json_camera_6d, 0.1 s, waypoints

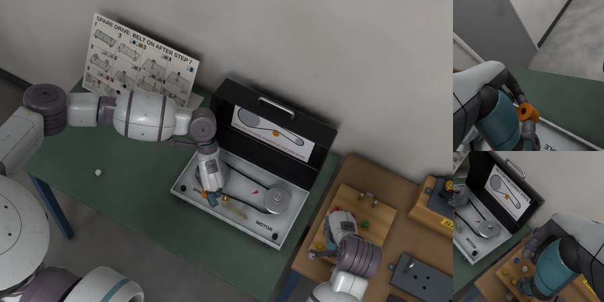R 281 244 1500, -5 49 87, 15 -86 49, 34, tips 21 30 153, 34 85 155, 9 85 154. L -59 134 1774, -7 51 86, -39 -80 44, 14, tips 24 -34 133, 26 -81 135, 9 -55 78. Base. Camera 2537, 5 -49 -87
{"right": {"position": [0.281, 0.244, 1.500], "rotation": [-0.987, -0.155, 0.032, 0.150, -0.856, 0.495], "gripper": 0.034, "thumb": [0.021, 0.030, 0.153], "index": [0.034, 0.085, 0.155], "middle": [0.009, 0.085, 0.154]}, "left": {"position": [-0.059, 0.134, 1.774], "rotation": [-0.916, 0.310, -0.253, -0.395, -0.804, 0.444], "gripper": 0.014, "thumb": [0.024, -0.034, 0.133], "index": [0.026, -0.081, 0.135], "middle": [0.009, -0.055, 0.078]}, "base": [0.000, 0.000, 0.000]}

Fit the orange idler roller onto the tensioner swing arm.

{"right": {"position": [0.281, 0.244, 1.500], "rotation": [-0.987, -0.156, 0.030, 0.150, -0.857, 0.493], "gripper": 0.035, "thumb": [0.022, 0.030, 0.154], "index": [0.034, 0.085, 0.154], "middle": [0.009, 0.085, 0.154]}, "left": {"position": [-0.002, 0.141, 1.775], "rotation": [-0.899, 0.352, -0.261, -0.434, -0.794, 0.426], "gripper": 0.000, "thumb": [0.025, -0.039, 0.131], "index": [0.027, -0.074, 0.133], "middle": [0.009, -0.055, 0.078]}, "base": [0.000, 0.000, 0.000]}
